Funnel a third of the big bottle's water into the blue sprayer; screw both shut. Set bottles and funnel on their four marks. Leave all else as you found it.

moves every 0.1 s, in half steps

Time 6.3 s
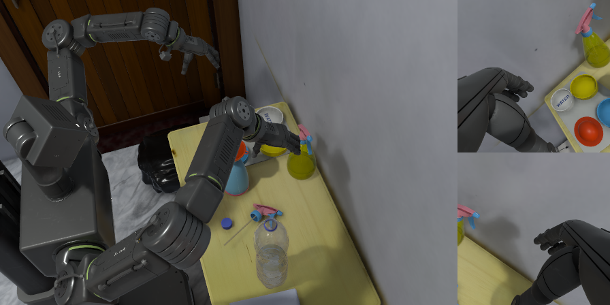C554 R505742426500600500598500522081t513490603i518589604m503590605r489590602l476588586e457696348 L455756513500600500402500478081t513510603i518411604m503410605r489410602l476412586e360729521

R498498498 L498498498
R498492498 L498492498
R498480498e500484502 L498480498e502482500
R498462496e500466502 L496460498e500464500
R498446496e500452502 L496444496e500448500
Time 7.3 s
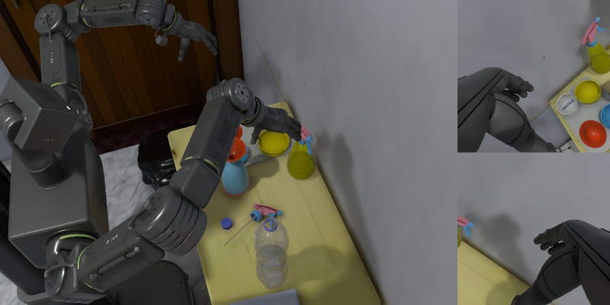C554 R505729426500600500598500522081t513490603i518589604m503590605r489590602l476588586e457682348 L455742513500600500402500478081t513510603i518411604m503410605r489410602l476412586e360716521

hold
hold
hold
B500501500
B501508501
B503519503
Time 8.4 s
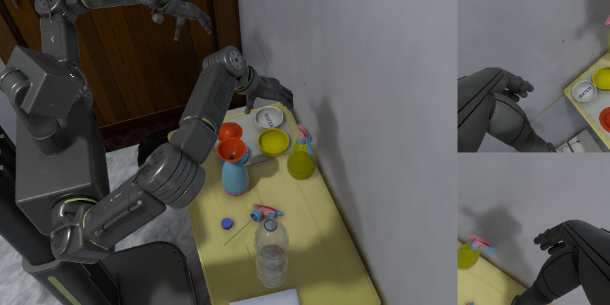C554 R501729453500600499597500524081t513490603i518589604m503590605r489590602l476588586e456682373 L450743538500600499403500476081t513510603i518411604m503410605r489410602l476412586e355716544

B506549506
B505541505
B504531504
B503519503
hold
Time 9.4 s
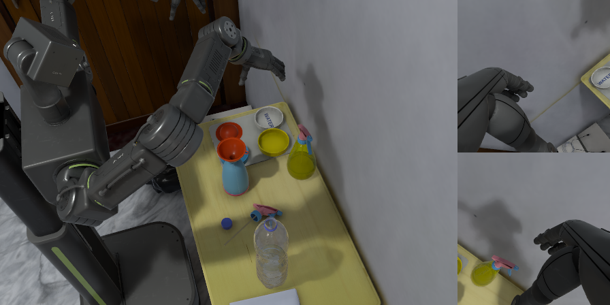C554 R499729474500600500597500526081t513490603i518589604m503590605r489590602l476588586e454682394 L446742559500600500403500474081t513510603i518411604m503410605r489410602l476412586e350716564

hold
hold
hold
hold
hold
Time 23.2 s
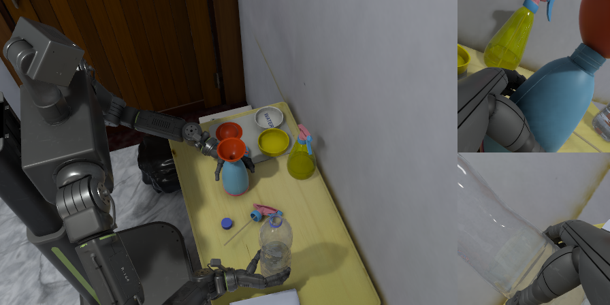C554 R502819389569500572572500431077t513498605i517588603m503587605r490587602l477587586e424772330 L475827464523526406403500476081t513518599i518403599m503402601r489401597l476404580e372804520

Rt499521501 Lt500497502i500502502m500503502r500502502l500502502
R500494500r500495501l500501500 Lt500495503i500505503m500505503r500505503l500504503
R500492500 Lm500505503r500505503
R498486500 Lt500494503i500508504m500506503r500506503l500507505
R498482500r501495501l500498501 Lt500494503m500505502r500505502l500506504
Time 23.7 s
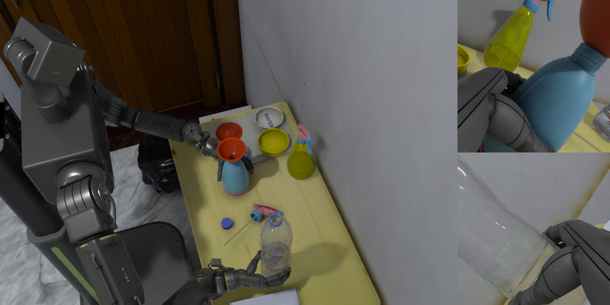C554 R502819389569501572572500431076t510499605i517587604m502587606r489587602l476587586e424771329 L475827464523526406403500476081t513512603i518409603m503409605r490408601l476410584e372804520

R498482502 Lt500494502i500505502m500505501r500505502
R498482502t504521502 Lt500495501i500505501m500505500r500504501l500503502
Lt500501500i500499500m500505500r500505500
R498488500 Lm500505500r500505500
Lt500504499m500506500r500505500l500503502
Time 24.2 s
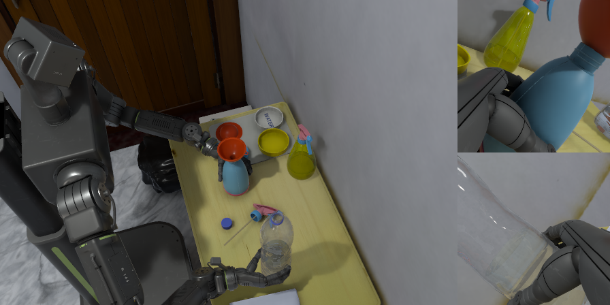C554 R502817388569501572572500431076t512498605i517587604m502586606r489586603l476586587e424770328 L475827464523526406403500476081t513511603i518410604m503416605r490415602l476415587e372804520

Li500499499m500505500r500506500l501504502
R496496502 Lt500499500m500501500r500503500
Lt500487503i500505501m500501500
Lt500476504i500510503m500503500r500502500
Lt501470503i500514504m500507500r500505501
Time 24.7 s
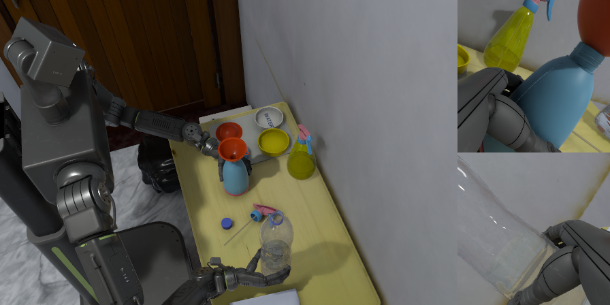C554 R502816388569500572572500431076t512498605i517587604m502586606r489586603l476586587e424770328 L475827464523526406403500476075t513504605i518416605m503417605r489417602l477418589e372804520

Lt500476502i500511503m500510500r500507501
Lt499474501i499516502m500517499r500508501l500503501
Ll500504502
Li499514502m500514499
Li500509501r501507500
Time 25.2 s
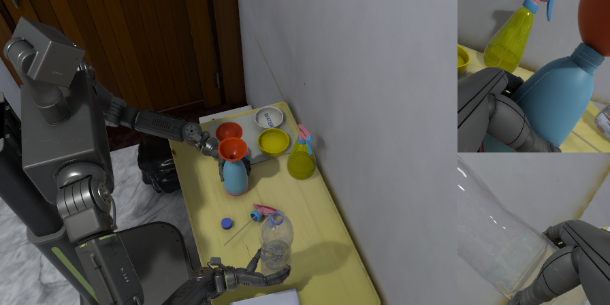C554 R502817389569500572572500431076t512498605i517587604m502586606r489586603l476586587e424770328 L475827464523526406403500476070t513503605i517420606m503421605r489419602l477422590e372804520

Ri501493502m502492501l499500500
hold
hold
hold
hold
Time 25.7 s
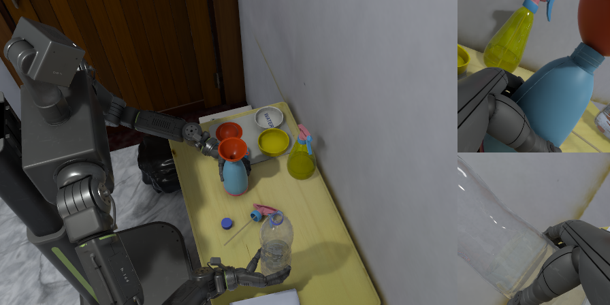C554 R502817389569500572572500431076t512498606i517587604m503586606r489586603l476586587e424770328 L475827464523526406403500476070t513503605i518421606m503421605r490420602l477422591e372804520

R498494502
R498492502
R498488504498500498500
R498486504496500496500
R500484506494500494500
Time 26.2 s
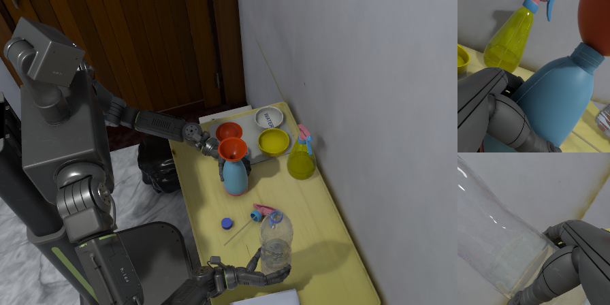C554 R502815389569501572572498431076t512498606i517587604m503586606r489586603l476586587e424770328 L475827464523526406403500476070t513503605i518421606m503421605r490420602l477422591e372804520

R502482508492500492500
R502478510492500490500
R502476512490500488500 Lt498474501r500507501l500502501
R501474516486502488500
R503474518484502485500
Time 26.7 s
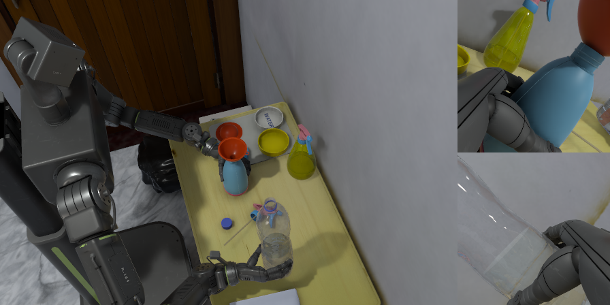C554 R503812391570501571571488431076t512498605i517587604m503586606r489586603l476586587e425770329 L475827464523526406403500476070t513503605i517421606m503421605r489420602l477422591e372804520

R505474518483502483500
R507474518483502481500i501493502m502491501r501495501l499501499
R507474520481502479500
R507474522479502479500
R505474524479502477500 L496496500
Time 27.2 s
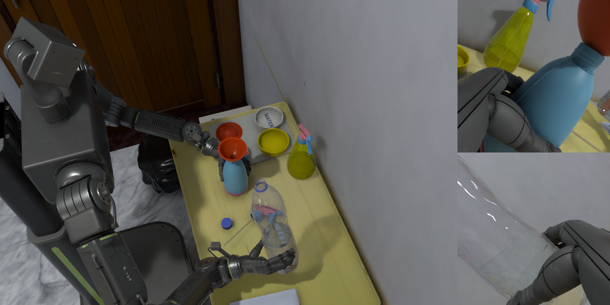C554 R505807395571501570567468433076t512498605i517587604m503586606r489586603l475586587e426772331 L475827464523526406403500476070t513503605i517421606m503421605r489420602l477422591e372804520

R507476524477502477500 L496492500
R507478526477500477500 L498486500
R507478524477500477500 L498484502
R505478524477502477500e517508517 L498486502
R507478524477502475500 L496490502t497474501i500508501m501512499r501506500l500502501
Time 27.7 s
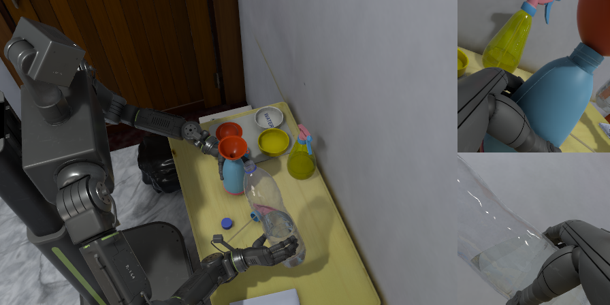C554 R507803400572502569559446440076t513497605i517587604m503586606r489585603l475586587e428775334 L475825464523526406403500476070t513503605i517421606m503421605r489420603l477422591e372803521

R507480526477502475500
R507480524477502477500 L498496502
R507482524477502477500t500523501i501495501m501493500l500502499e501520516
R507480524477502477500
R507482524477502477500
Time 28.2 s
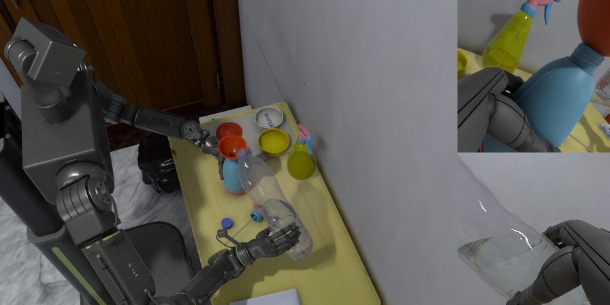C554 R510800405574501568547428450076t513497605i517587604m503586606r489585603l476587586e430778337 L475824464523526406403500476070t512503605i517421606m503421605r490420602l477422591e372803522

R505482524477502477500m501492500l501499501
R507482524477502477500
R507482524477502477500t500522501
R507482524479502477500l500501499
R505484522479502477500
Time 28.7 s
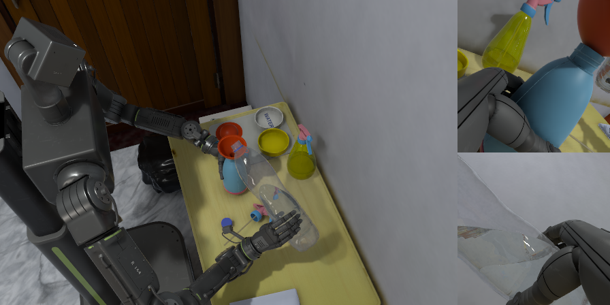C554 R512797410575501566534413463076t513497605i517586604m503585606r489585603l476586587e433779340 L475824464523526406403500476070t512503605i517421606m503421605r490420602l477422591e372803522

R505482520479502479500l500502499
R505484520481500481500t499523502l500503498
R503484518483500481500l500502499
R503486516485500483500l500498501
R504486514484502485500i500496501m502493501l500498501
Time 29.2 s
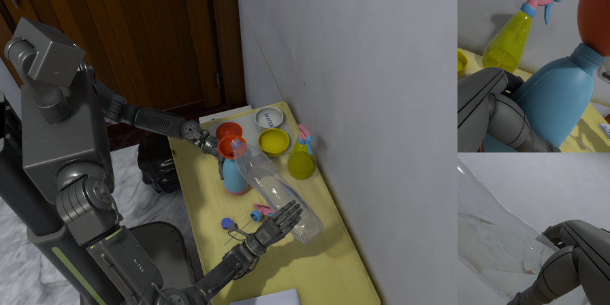C554 R514795414575500566521405475077t512496605i517586604m503585606r489585603l477587586e435780343 L475824464523526406403500476070t512503605i517421606m503421605r490420602l477422591e372803522

R502488514486502488500t500525502
R502488512490502490500l500498501 Lt498475501i500507501l501503501
R500490510492500492500i500497501l499500500
R500492506494500494500t500525502m501494500
Rl499502499
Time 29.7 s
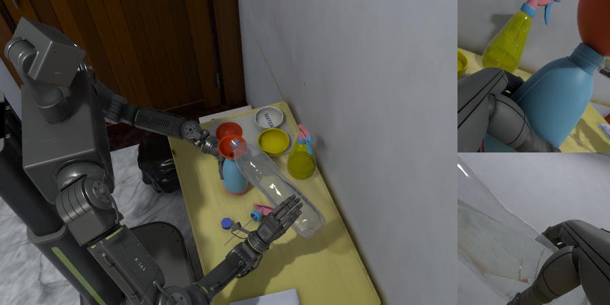C554 R514794416576499565515403482078t512495605i517586604m504585606r489585603l477585588e437780344 L475824464523526406403500476070t512503605i517421606m503421605r490420602l477423591e372803522

R498494502l500501499
hold
Rt500525502l500499501
Rl499500500
hold
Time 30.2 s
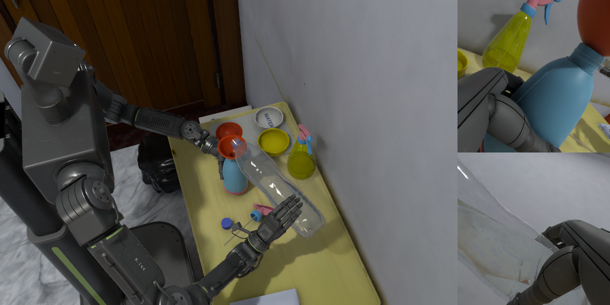C554 R515793416576499565515403482078t512495605i517586604m504585606r489585603l477585587e437779344 L475824464523526406403500476070t512503605i517421606m503421605r490420602l477423591e372803522

hold
Rt501525502l500503499
R496494502
hold
Ri500497501l500498501
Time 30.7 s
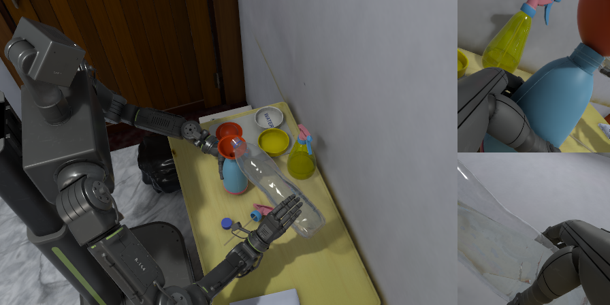C554 R514793417576499565515403482078t512496605i518586604m504585606r490585603l477587586e437779344 L475824464523526406403500476070t512503605i517421606m503421605r490420602l477423591e372803522

hold
hold
hold
Rm500493501
R498492500
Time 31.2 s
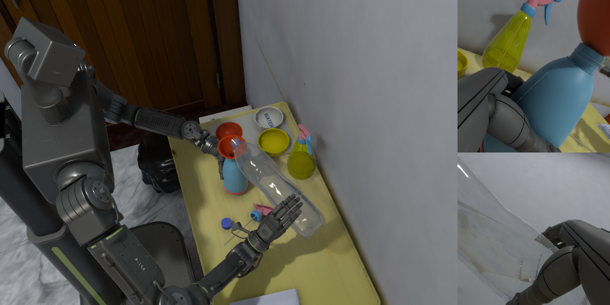C554 R514793416576499565515403482078t513495605i518587604m503585607r490585603l476585588e437779344 L475824464523526406403500476070t512503605i517421606m503421605r490420602l477423591e372803522

Rt500526502
R498490500498500498500i500498500
R498488500
R500486500496500498500t500525502 Lt498476501i500506501m500512500r500507501l500503501
R500486500m501493500
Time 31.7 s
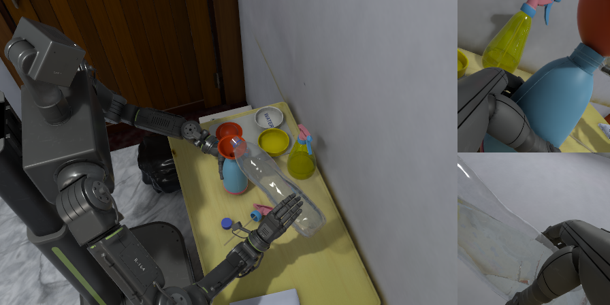C554 R515792416576500565514402484077t513496605i518586604m503585607r489585603l476585588e437779343 L475824464523526406403500476070t513503605i517421606m503421606r489420603l477423591e372803522

R500486500496498496500
R500484500t499525502
R500484498498498496500 Lr501505500
R500484498498500496500
R498484500
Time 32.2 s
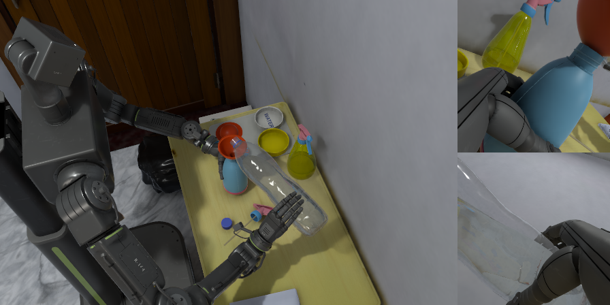C554 R515790416575499566512402486078t513496605i518586604m503585607r489585603l476585587e437777342 L475824464523526406403500476070t513503605i517421606m503421606r489420603l476423591e372803522

R498484500496500498500
R498486500496500498500
R498488500l499499500
R498488500498500498500
hold
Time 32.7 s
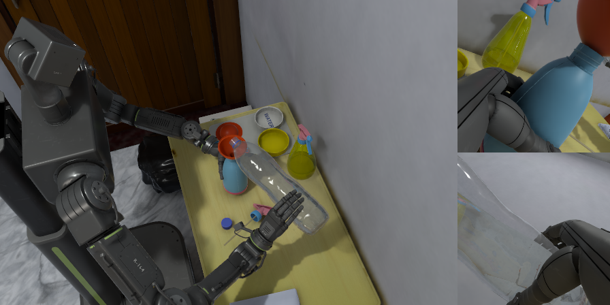C554 R516788416575500566510401488078t512495605i518586604m503585607r490585603l476584588e437776341 L475824464523526406403500476070t513503605i517421606m503421606r489420603l476423591e372803522

R498490500498498498500l500501500
hold
R496492500
Rt502526502l500499500
Rt503530501i499486504m500489499r500498500l500502499
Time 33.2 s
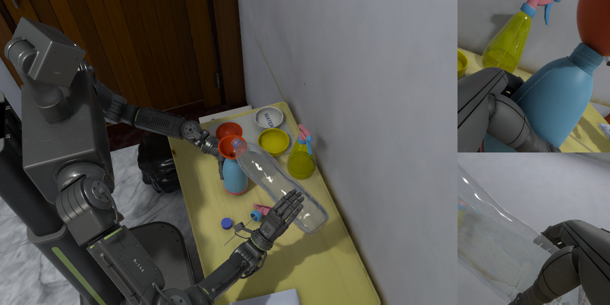C554 R516787416575500567510401489077t511496605i518586604m503585606r490586603l476585587e438776341 L475824464523526406403500476070t513503605i517421606m503421606r489420603l476423591e372803522

R498494502
Rl500503498
Rl501500500
Rr500498500l500498501
Rt503531501r500498500
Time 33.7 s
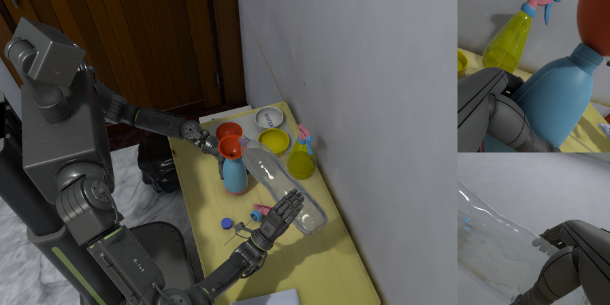C554 R516787416575500567510401489076t510495604i518584606m503583606r490585603l477587586e438776341 L475824464523526406403500476070t513503605i517421606m503421606r489420603l476423591e372803522

hold
Rr500497500l500502499
Lt497477501r500506501l501503501
hold
Rr500496501l500499501
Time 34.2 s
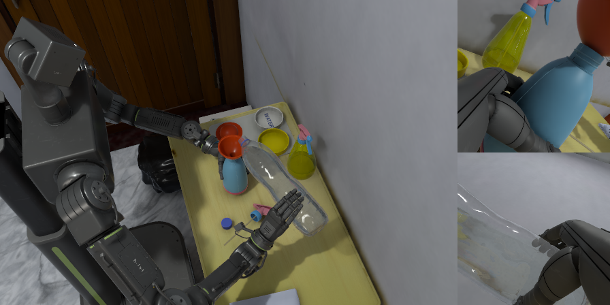C554 R516787416575500567510401489075t508495604i518583606m503583606r490584602l477589585e438776341 L475824464523526406403500476070t512503605i517421606m503421606r489420603l477423591e372803522

hold
hold
hold
hold
hold
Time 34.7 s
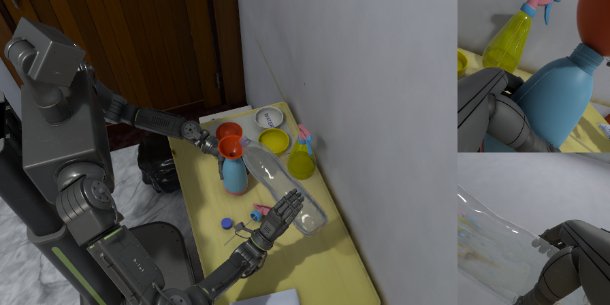C554 R516787416575500567510401489075t508495604i518583606m503583606r490584603l477588586e438776341 L475824464523526406403500476070t512504605i517421606m503421606r489420603l477423591e372803522

hold
hold
hold
hold
hold
